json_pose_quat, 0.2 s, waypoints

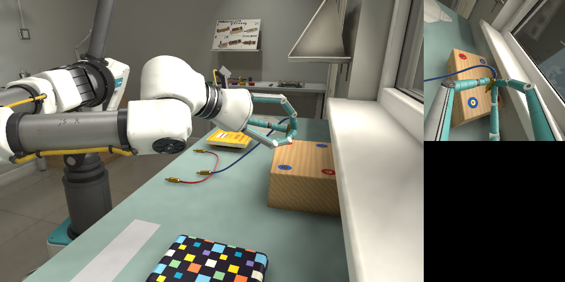R 701 -327 172, 74 56 -36, 65 -73 19, 5, tips 0 -17 198, 4 2 199, -4 2 199. Base. Camera 612 -917 340, -13 94 -32, 99 13 0
{"arm": {"position": [0.701, -0.327, 0.172], "rotation": [0.125, -0.751, -0.343, -0.550], "gripper": 0.005, "thumb": [0.000, -0.017, 0.198], "index": [0.004, 0.002, 0.199], "middle": [-0.004, 0.002, 0.199]}, "base": [0.000, 0.000, 0.000]}

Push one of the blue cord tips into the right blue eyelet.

{"arm": {"position": [0.696, -0.355, 0.171], "rotation": [0.120, -0.754, -0.336, -0.551], "gripper": 0.012, "thumb": [0.000, -0.004, 0.194], "index": [-0.015, -0.008, 0.190], "middle": [0.015, -0.008, 0.190]}, "base": [0.001, 0.010, 0.010]}
